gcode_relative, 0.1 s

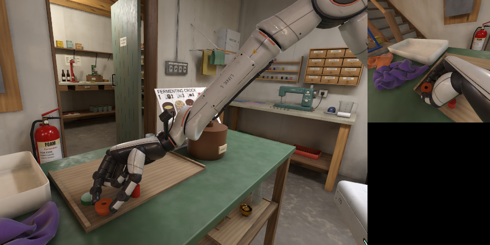R 734 224 38, 2 70 -72, 100 -2 0, 18, tips 21 37 177, 22 92 178, 9 61 102, -14 57 91, -30 56 82. Camera 418 526 341, 36 -90 -25, -92 -38 5

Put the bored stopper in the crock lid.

G91 G1 X-0.5 Y-1.7 Z8.0 A0.0 B0.0 C0.0 S2.8
M100 (thumb) 0.0 1.0 0.0
M100 (middle) 0.1 0.2 -2.0
M100 (ring) 0.0 -0.1 -1.6
M100 (little) -0.1 0.6 -1.5
